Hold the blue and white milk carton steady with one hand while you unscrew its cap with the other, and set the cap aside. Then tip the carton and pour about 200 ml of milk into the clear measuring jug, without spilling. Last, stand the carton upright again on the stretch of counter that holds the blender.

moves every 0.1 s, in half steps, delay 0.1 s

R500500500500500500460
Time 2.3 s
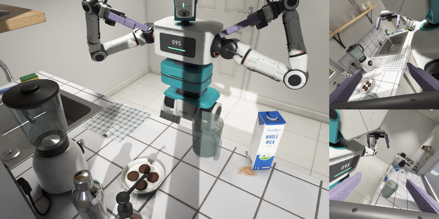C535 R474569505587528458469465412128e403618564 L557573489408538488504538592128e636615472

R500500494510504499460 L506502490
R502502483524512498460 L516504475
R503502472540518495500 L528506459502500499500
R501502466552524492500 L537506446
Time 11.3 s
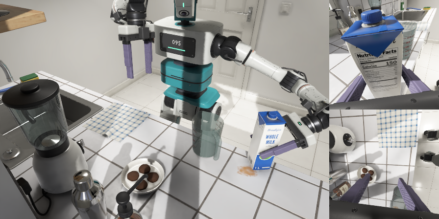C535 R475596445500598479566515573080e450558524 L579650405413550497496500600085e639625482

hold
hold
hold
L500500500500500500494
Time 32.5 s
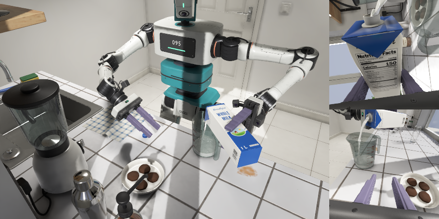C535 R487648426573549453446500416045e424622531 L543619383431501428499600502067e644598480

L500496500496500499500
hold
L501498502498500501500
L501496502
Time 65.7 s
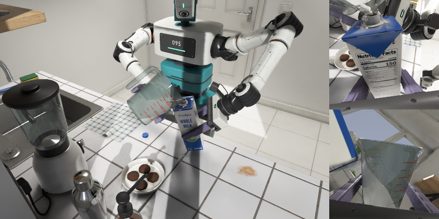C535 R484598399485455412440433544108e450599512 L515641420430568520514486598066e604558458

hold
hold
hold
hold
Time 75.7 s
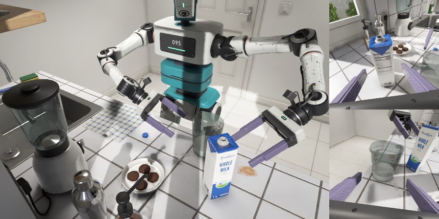C535 R512648436581547464459500409128e425614528 L556631380417550476472500596100e629575466

L500500500
hold
L499502498
hold
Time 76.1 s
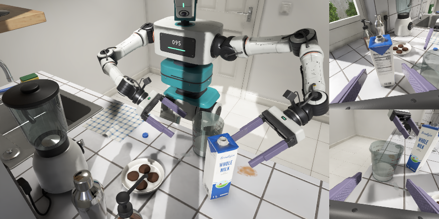C535 R512648436581547464459500409128e425614528 L556631380417550476472500596100e629575466

hold
hold
hold
hold
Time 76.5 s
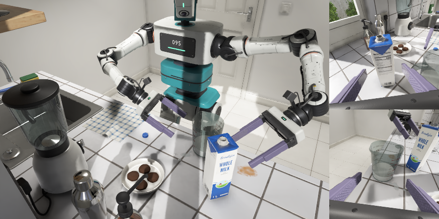C535 R512648436581547464459500409128e425614528 L555632380417550476472500596100e629575466

hold
hold
hold
hold
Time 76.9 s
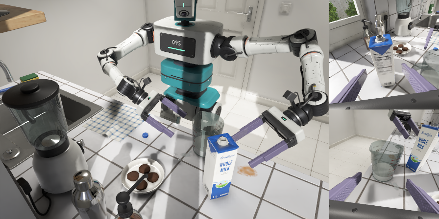C535 R512648436581547464459500409128e425614528 L555632380417550476472500596100e629575466

hold
hold
hold
hold
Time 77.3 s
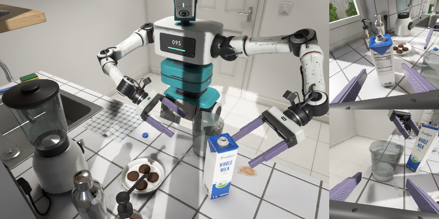C535 R512648436581547464459500409128e425614528 L555632380417550476472500596100e629575466

hold
hold
hold
hold
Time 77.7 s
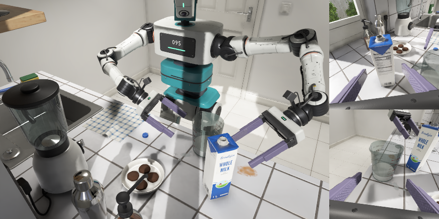C535 R512648436581547464459500409128e425614528 L555632380417550476472500596100e629575466

done
